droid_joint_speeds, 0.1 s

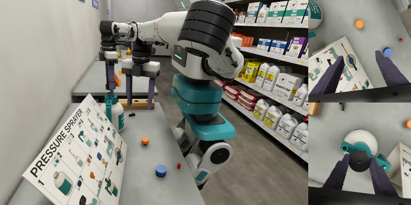R joints 103 20 -92 91 -78 93 -125, 459 -53 248, 0 0 -100, -27 96 0, 45. L joints 120 47 -105 128 -70 84 -39, 336 168 247, 0 0 -100, -90 43 -1, 71. Torso joints 337. Base. Camera 399 787 536, -17 -90 -41, -98 16 6

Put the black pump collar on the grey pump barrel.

[-0.07, 0.03, -0.04, 0.04, -0.07, -0.07, 0.00, 0.69, 0.00, -0.01, 0.00, 0.00, 0.00, 0.00, 0.00, 0.44, 0.000, 0.000, 0.000, 0.00]
